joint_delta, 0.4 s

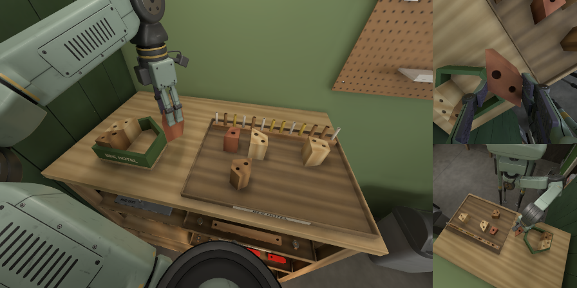R joints -78 115 66 98 59 108 15, 629 153 184, -1 -1 -100, -72 -69 2, 55. Torso joints 598. Base. Head 2 45. Camera 238 3 451, 71 2 -70, 3 -100 0

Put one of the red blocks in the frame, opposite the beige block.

R496493553384555510335491 B500500500
